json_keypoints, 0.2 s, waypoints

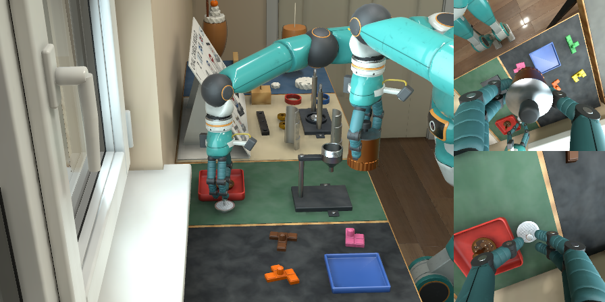R 647 28 52, -2 11 -99, 29 95 10, 17, tips 0 -18 145, 12 16 147, -12 17 147. L 380 217 253, 0 0 -100, 49 87 0, 48, tips 0 33 145, 12 -34 146, -12 -31 146. Base. Camera 651 1365 836, -1 -89 -46, -100 2 -2
{"right": {"points": [649.7, 15.0, 170.8, 641.7, 10.4, 49.7, 652.5, 45.9, 53.4], "thumb": [0.0, -17.7, 145.5], "index": [11.5, 16.5, 146.9], "middle": [-11.5, 16.8, 146.9]}, "left": {"points": [380.7, 217.7, 372.5, 397.1, 247.2, 252.4, 363.4, 187.7, 252.7], "thumb": [0.0, 33.1, 145.2], "index": [11.5, -33.7, 146.5], "middle": [-11.5, -31.1, 146.4]}, "base": [0.0, 0.0, 0.000]}

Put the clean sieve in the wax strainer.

{"right": {"points": [649.7, 15.1, 156.5, 643.1, 15.2, 35.9, 651.6, 41.5, 38.7], "thumb": [0.0, -12.7, 145.5], "index": [11.5, 10.6, 146.9], "middle": [-11.5, 10.9, 146.9]}, "left": {"points": [380.6, 217.7, 373.3, 393.3, 240.7, 253.2, 367.0, 194.2, 253.4], "thumb": [0.0, 6.4, 136.7], "index": [11.5, -9.9, 140.4], "middle": [-11.5, -11.0, 141.0]}}
